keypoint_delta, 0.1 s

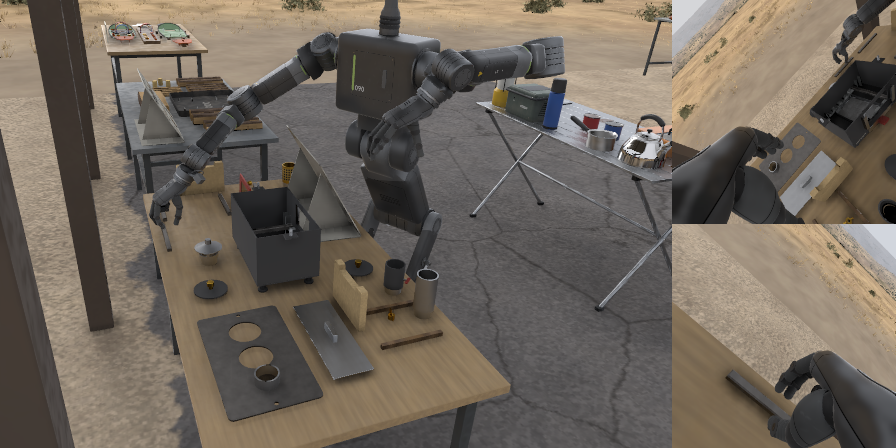R -489 821 1577, 0 100 0, -89 0 -46, 28, tips 14 26 125, 23 68 125, 6 68 125, -10 40 66, -21 39 59. L 160 438 1241, 0 100 0, 99 0 12, 96, tips 15 12 123, 21 -106 124, 4 -106 125, -13 -107 122, -28 -104 102. Base. Camera 883, 2 45 89, 100 -4 0

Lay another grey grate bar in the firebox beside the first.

R487505501500501496496500504t500500500i500500500m500500500r500500499l499500500 L500500500 B500500500
